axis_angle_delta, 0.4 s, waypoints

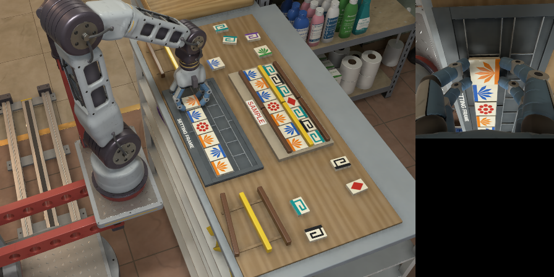R 592 95 40, 0 -1 -100, 100 0 0, 45, tips 18 -31 146, 18 31 146, -18 30 146, -18 -31 146. Base. Camera 245 -946 1165, 23 60 -77, 93 -36 0

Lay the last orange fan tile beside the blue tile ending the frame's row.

position: 0.0 0.0 -0.6; rotation: 0.63 -0.07 -0.78 0.4; gripper: 4.6; thumb: 0.0 -0.1 0.0; index: 0.0 0.1 0.0; middle: 0.0 0.1 0.0; ring: 0.0 -0.1 0.0
base: 0.0 0.0 0.0
